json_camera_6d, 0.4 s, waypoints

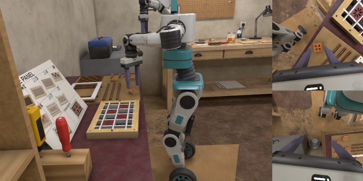R 71 -436 1637, 5 94 35, -23 35 -91, 128. L -17 -32 1193, 6 93 35, -72 28 -64, 60. Base. Camera 450, -5 -94 -35
{"right": {"position": [0.071, -0.436, 1.637], "rotation": [0.972, 0.035, -0.234, -0.231, 0.352, -0.907], "gripper": 0.128}, "left": {"position": [-0.017, -0.032, 1.193], "rotation": [0.693, 0.218, -0.687, -0.718, 0.284, -0.635], "gripper": 0.060}, "base": [0.000, 0.000, 0.000]}

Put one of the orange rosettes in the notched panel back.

{"right": {"position": [0.071, -0.436, 1.637], "rotation": [0.972, 0.034, -0.234, -0.231, 0.352, -0.907], "gripper": 0.128}, "left": {"position": [-0.016, -0.005, 1.202], "rotation": [0.687, 0.226, -0.691, -0.725, 0.279, -0.630], "gripper": 0.060}, "base": [0.000, 0.000, 0.000]}
